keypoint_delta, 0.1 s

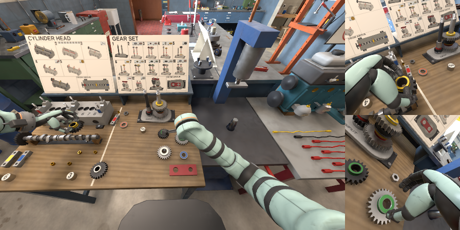R 53 478 315, 0 100 0, 15 0 99, 52, tips 13 7 105, 20 72 105, 6 72 105. L -392 382 279, 54 84 0, 2 -1 -100, 13, tips 14 -21 91, 15 -56 92, 5 -38 53. Base. Head -1 41. Camera 549, 0 75 66, 100 0 0

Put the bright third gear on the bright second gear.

R500500500501500504499500496t500500500i500499500m500500500 L538475530501499514501499487t501488495i502515492m500500500
